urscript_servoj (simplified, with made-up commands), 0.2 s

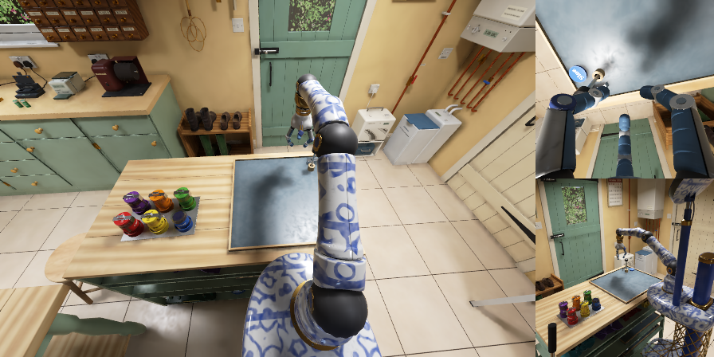R joints 9 53 13 46 -11 80 -46, 680 -46 199, 3 -2 -100, 69 72 1, 50, tips 0 -33 146, 29 16 147, -28 16 146. Torso joints 583. Base. Head -4 50. Camera 17 145 743, 64 -5 -76, -8 -100 0
servoj([0.1581, 0.9192, 0.2272, 0.8033, -0.2004, 1.4018, -0.7987])
rq_move(166)
set_thumb([0.000, -0.033, 0.146])
set_index([0.029, 0.016, 0.147])
set_middle([-0.028, 0.016, 0.146])
set_torso([0.583])
set_base([0.000, 0.000, 0.0000])
set_head([-0.0767, 0.8709])

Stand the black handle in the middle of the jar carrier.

set_base([0.001, -0.045, -0.0002])
